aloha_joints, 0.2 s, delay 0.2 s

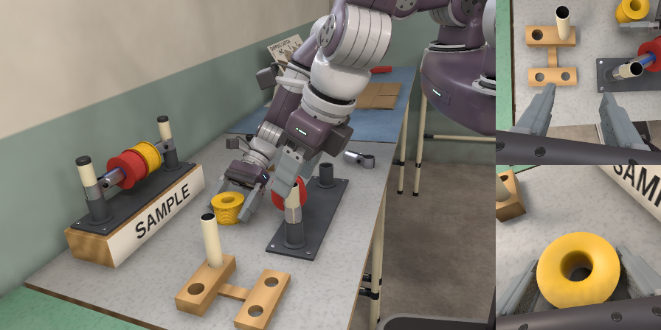R joints -19 81 21 48 -65 -37 -148, 593 125 21, 40 72 -57, 88 -48 1, 91. L joints 36 32 0 129 74 23 49, 406 340 216, 39 -18 -90, -41 -91 1, 56. Torso joints 807. Base. Camera 341 853 476, 23 -88 -41, -97 -21 -10
[0.636, 0.556, -0.009, 2.250, 1.285, 0.402, 0.864, 0.60, -0.331, 1.411, 0.375, 0.842, -1.138, -0.653, -2.581, 0.97, 0.807, 0.000, 0.000, 0.000]

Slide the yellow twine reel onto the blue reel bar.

[0.636, 0.557, -0.009, 2.250, 1.284, 0.402, 0.864, 0.60, -0.329, 1.405, 0.375, 0.848, -1.139, -0.658, -2.572, 0.76, 0.807, 0.000, 0.000, 0.000]
